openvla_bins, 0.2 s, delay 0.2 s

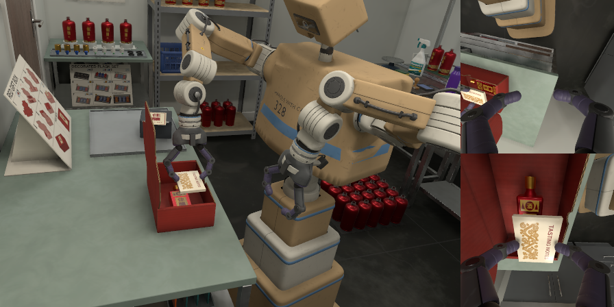R -113 69 1064, -3 97 25, 95 -5 30, 56, tips 0 -37 138, 0 36 137. L 106 119 896, -32 78 54, 47 62 -62, 48, tips 0 33 130, 0 -32 131. Base. Camera 685, 10 -88 -47

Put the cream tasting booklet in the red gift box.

125 145 138 128 128 128 83 128 128 128 128 128 128 128 128 128 128 128 128 97 128 128 128 128 128 128 128 128 128
